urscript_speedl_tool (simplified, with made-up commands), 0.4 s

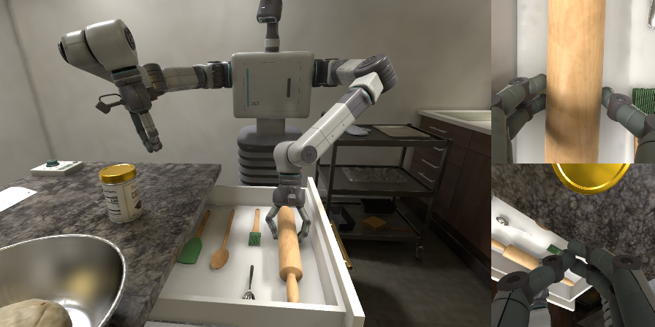R -229 169 594, 19 98 8, -56 5 83, 0, tips 0 -6 144, 12 3 146, -12 3 146. L 116 450 607, -3 95 -32, -99 0 11, 49, tips 0 34 145, 12 -32 147, -12 -32 146. Camera 493, -1 35 94, 100 1 0

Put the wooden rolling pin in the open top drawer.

right: speedl(in_tool([0.000, 0.000, 0.000, 0.00, 0.00, 0.00]), a=5)
right: rq_move(255)
right: set_thumb([0.000, 0.000, 0.000])
right: set_index([0.000, -0.002, 0.000])
right: set_middle([0.000, 0.000, 0.000])
left: speedl(in_tool([-0.007, 0.000, 0.020, 0.00, 0.00, 0.00]), a=5)
left: rq_move(186)
left: set_thumb([0.000, 0.000, 0.000])
left: set_index([0.000, 0.000, 0.000])
left: set_middle([0.000, 0.000, 0.000])
